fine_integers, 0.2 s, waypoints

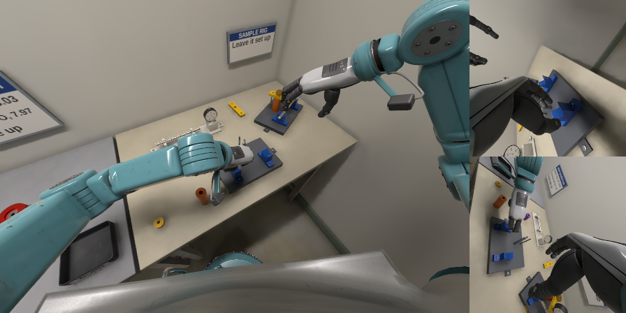R 473 -223 1046, 26 -8 -96, 41 91 3, 76, tips 15 1 124, 21 92 125, 4 93 125. L 418 -37 887, 31 13 -94, -39 92 -1, 35, tips 15 -22 124, 21 -72 125, 3 -72 125. Base. Head -6 55. Camera 157 -8 1309, 57 -6 -82, -10 -99 0
47291,-22278,104636,6040,27985,-393,7588,1531,122,12428,2108,9162,12546,411,9258,12529,41818,-3733,88737,-5658,27514,882,3500,1498,-2219,12420,2063,-7208,12544,347,-7229,12522,0,0,0,-1048,9554

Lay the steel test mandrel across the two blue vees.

49180,-17518,102711,7329,27879,36,5412,1527,1418,12430,2108,8015,12550,411,8053,12530,41122,-2616,92890,-4860,27647,805,3581,1511,-2169,12421,2059,-7230,12541,443,-7237,12520,-1,3,1,-1047,9554
